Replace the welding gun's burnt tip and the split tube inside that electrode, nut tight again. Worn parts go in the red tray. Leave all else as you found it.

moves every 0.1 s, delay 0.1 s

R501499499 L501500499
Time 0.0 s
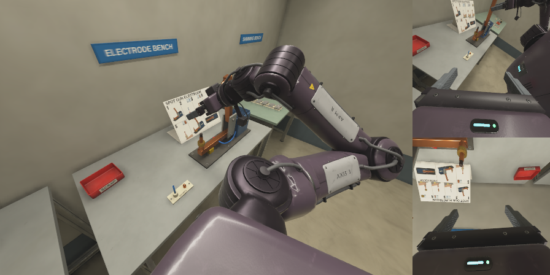C539 R495562363442560554437509423110e593561303 L434570239544546577589469467110e428574120 E435539

R501497499 L501497499
R501493499e500493500 L501492499e500493500
R501486499e500486499 L501486499e501485500
R501480499e500480499 L501480499e501479500
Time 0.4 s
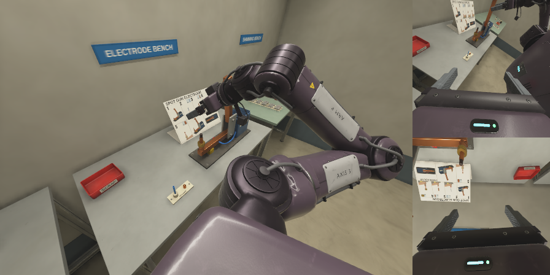C539 R495562363442561554437509423110e593562303 L434570239544546577589469467110e428575120 E435539

R501475499e500476501 L501475499e500476500
R501471499e499474503 L501471499e497477502
R501474499e499476502 L501474499e497479502
R501478499e500479501 L501479499e499480501
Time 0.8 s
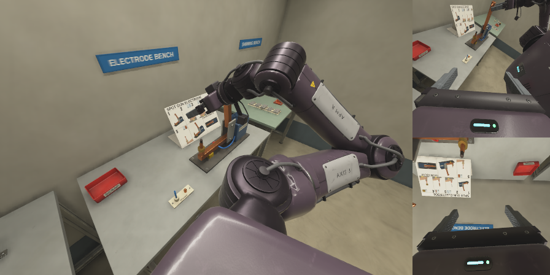C539 R495560363442560554437509423110e592561303 L434569239544546577589469467110e427574121 E435539

R501478499e500479500 L501479499e500479500
R501478499e500479500 L501479499e500479500
R501480499e500480500 L501480499e500480500
R501480499e500480500 L501480499e500480500
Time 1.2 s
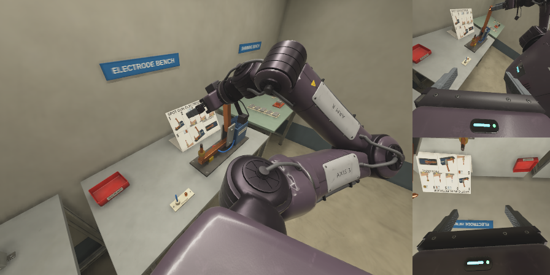C539 R495560363442561554437509423110e593561303 L434569239544546577589469467110e427575121 E435539

R501480499e500481500 L501480499e500480500
R501480499e500480500 L501480499e500480500
R501481499e500481499 L501481499e501480500
R501485499e501483497 L501485499e503479498
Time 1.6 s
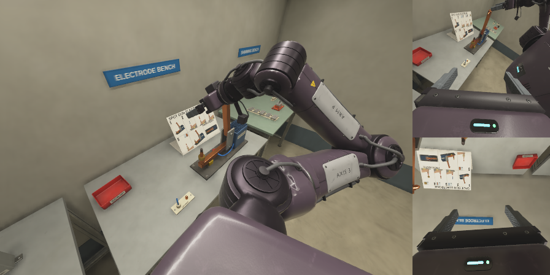C539 R495561363442561554437509423110e593560303 L434569239544546577589469467110e427573121 E435539

R501491499e501490497 L501492499e503487498
L501497499
R501499499
hold
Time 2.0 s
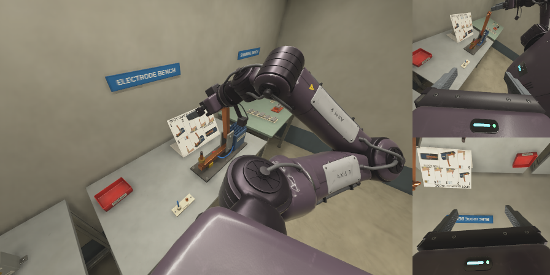C539 R495563363442560554437509423110e593561302 L434571239544546577589469467110e428574120 E435539

hold
hold
R502499499 B500498497
B501493488
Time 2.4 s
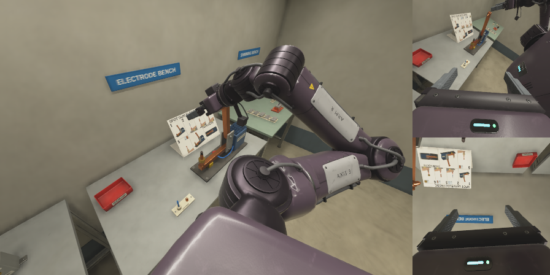C539 R495562363442561554437509423110e593561303 L434571239544546577589469467110e428574120 E435539

B503486474
B504478461
B504471450
B505465441
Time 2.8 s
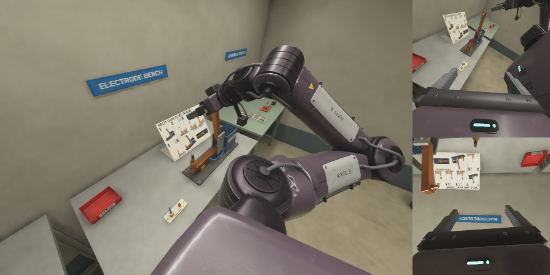C539 R495562364442560555437510423110e593561305 L434571239544545577589469467110e428574123 E435539

B505461433
B505459428
B505458427
B505458427
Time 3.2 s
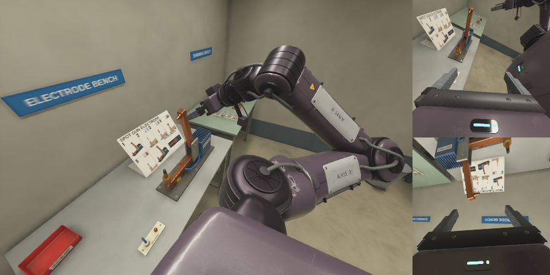C540 R496562363442561554437509423110e591561302 L435571239545546577589469467110e431574115 E435539

B505460430
B505464436
B505468444
B504473453
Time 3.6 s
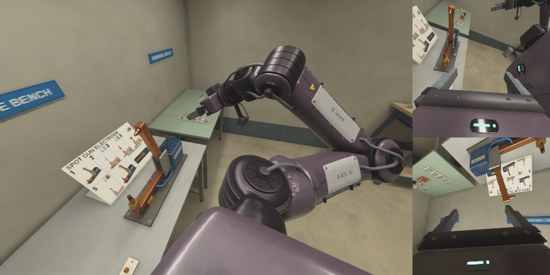C540 R495563363442561554437509423110e591561301 L435570239545546577589469467110e430574115 E435539

B503480465
B502488478
hold
hold
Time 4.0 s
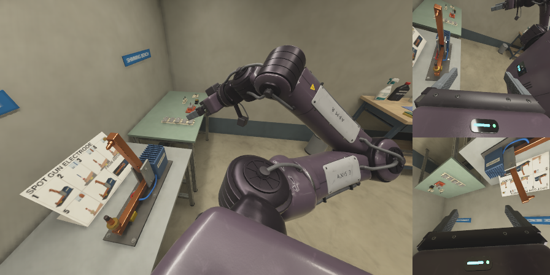C540 R495563362442561554437509423110e592561300 L434570238545546577589469467110e428573118 E435539

hold
hold
hold
hold
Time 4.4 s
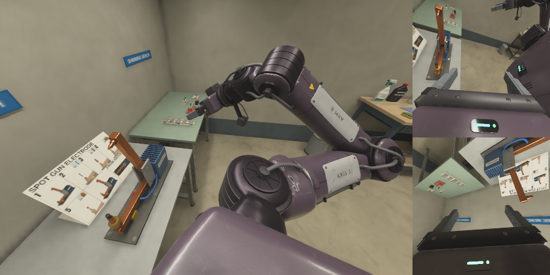C539 R495562363442560554437509423110e593561304 L434571239544545577589469467110e428574121 E435539

hold
hold
hold
hold
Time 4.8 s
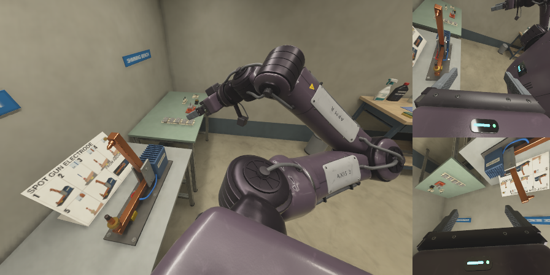C539 R495562363442561554437509423110e593561302 L434570239544546577589469467110e428574120 E435539

E502500
E516503
E542507
E575512
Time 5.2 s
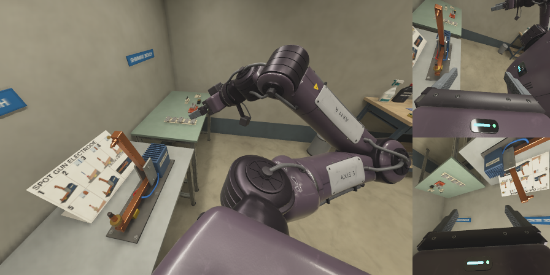C540 R498562363443560555436509424110e594561301 L435570240546546576589469466110e426574122 E436539

E606517
E630521
E643524
E644524
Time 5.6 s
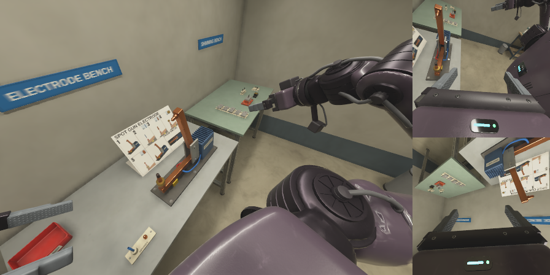C544 R561561350475561576408509462110e618559250 L448569270576546546563469429110e386572169 E463544

E633522
E611518
E580513
hold
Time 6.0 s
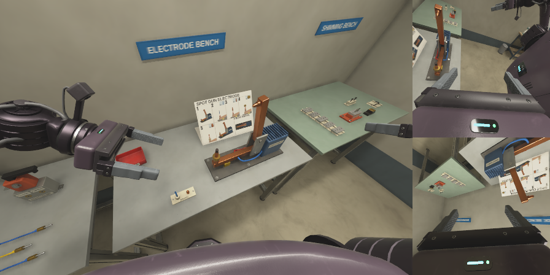C549 R618558300519561577402509517110e612557186 L479567293589546499515469406110e373570241 E496549

hold
hold
hold
hold
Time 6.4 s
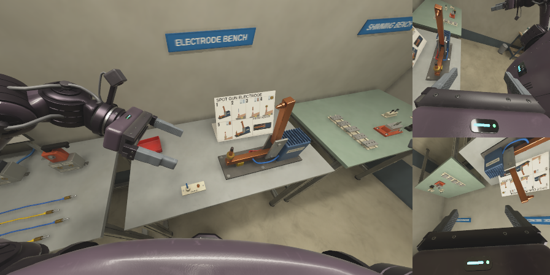C550 R625558288527560575404509527110e607557174 L486566295588546489505469405110e375569255 E502550

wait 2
R498504501500497501500 L503504502500499501500
R496510505499494502500 L507509507501498502460
R492519511498490504500 L514517514502495504460
R488529517497485506500 L520525520502493505460
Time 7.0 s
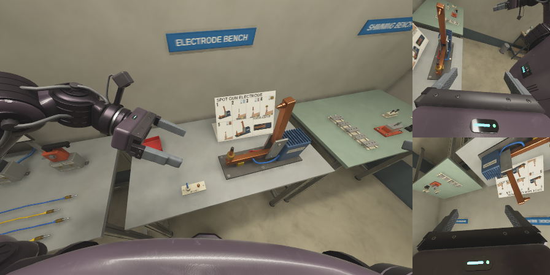C550 R623561290521562576403507521110e607558175 L489569298588548492507470405110e376570258 E502550

R483539521497480508500 L525532527502492507500
R477546523497476509500 L529537531503490509500
R472549523498475508500e514503514 L531539532504489509460
R469551520498475507500e516502518 L530540532504489509466
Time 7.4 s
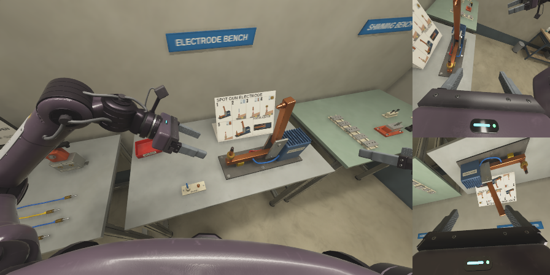C550 R615580299489566574401495490110e610559178 L500584310582557504523475406077e384577272 E502550

R466551516499475505500 L529540532504489509500
R464551513499477503460 L529539532504489509500
R464552511499479501500 L528539532503489509500
R464552511498480499500e524495537 L528539533503488508500
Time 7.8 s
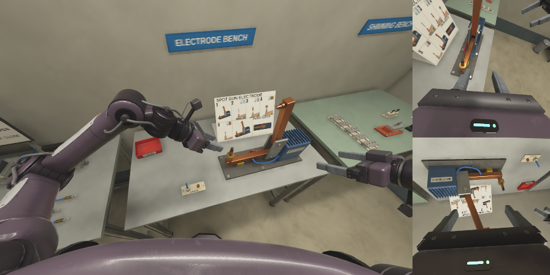C550 R602600306462566565410488459110e617558186 L512600323573566518538483409050e398584285 E502550

R464551513497482496500e525498545 L528539533504488508500
R464549516497484493500 L528539532504489509500
R464547517497485490500 L526537530503490508500
R466543518497486489500 L523533527503491506500
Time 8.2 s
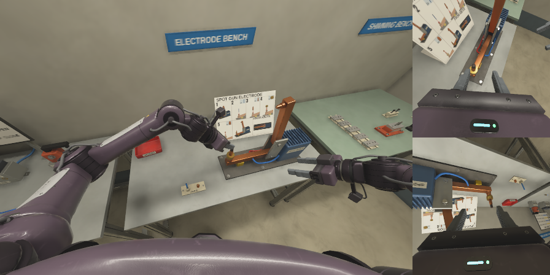C551 R585625314449572547426491434070e628556204 L527619339558574533555494417050e415588294 E502550

R470536515498488490500 L518530520502494504500
R476528512499490491500 L514527514502496503500
R483519506499493493500 L509521509
R489511503499496495500 L506516505
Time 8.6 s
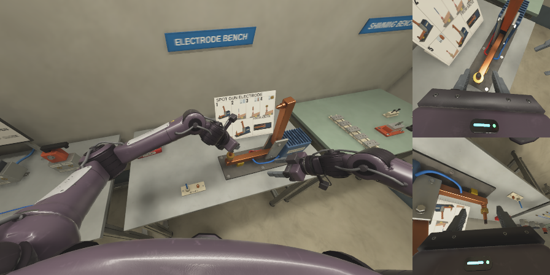C551 R573641320452580536438498421070e632555228 L535632347550577539561500421050e427590297 E502550

R495505500500498498500 L503510502500499499500
L502506501
hold
hold
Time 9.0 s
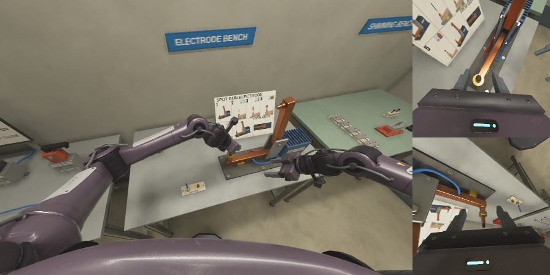C551 R572643320454582534440500420070e632555233 L537637349550577540562500422050e429592297 E502550

hold
hold
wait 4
R498498498 L498499498
L498498497
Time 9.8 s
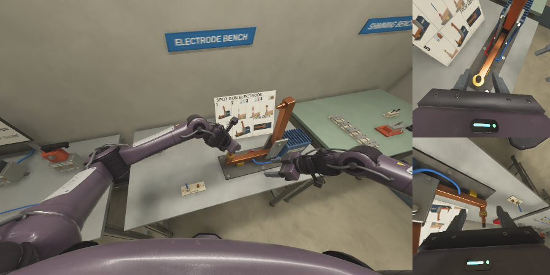C551 R572643321454582534440500420070e632555233 L537637349550577540562500422050e429592297 E502550

hold
hold
hold
L499502500500500500482
L499505500
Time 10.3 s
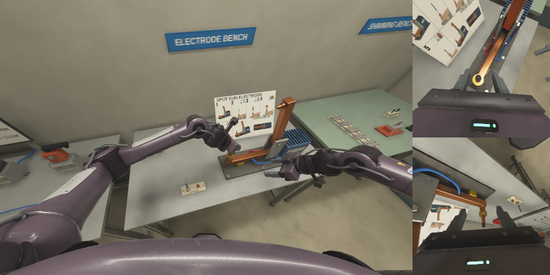C551 R571643320454582534440500420070e632555233 L536637349550577540562500422050e429592297 E502550

L498510500
L497514500
L497516500
L498516500
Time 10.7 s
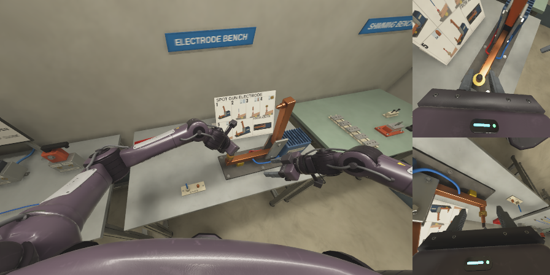C551 R571643320454582534440500420070e632555233 L536642349550577540562500422032e429593296 E502550

L498512500
L499507499
hold
hold
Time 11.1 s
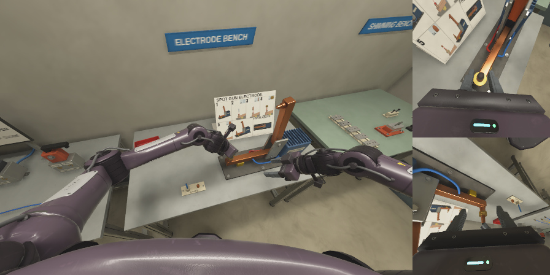C551 R571643320454582534440500420070e632555233 L536647350550577540562500422032e429594295 E502550

L499499499501500500468
hold
hold
hold
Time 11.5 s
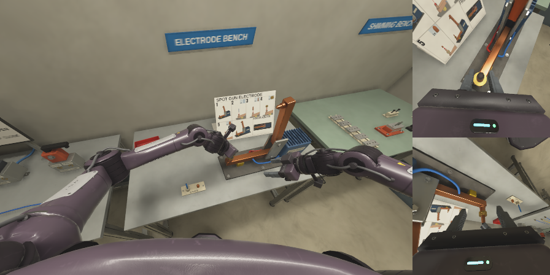C551 R571643320454582534440500420070e632555233 L536647350550577540562501422026e429594295 E502550

hold
L499499498
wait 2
L499498498
L499496498
L499492498
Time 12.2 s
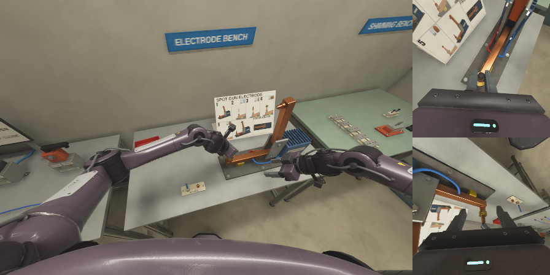C551 R571643320454582534440500420070e632555233 L536647350550577541562501422015e428594295 E502550

R498499499 L499488498
R495498501499502499500 L499482498500500499500
R490497503498505499500 L497480498
R483497510496509499500 L491486501500498500500
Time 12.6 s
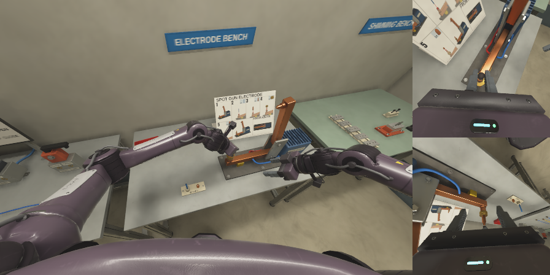C551 R570643321455582535438499421070e632555234 L536642350550577540562500422015e428593296 E502550

R478497517494513499500 L482489505500495500500
R474496520493515498500 L468497509499491500500
R472496520493516498500e489497545 L455505511499487500500e476505488
R472495519493516498500 L448509511499485500500
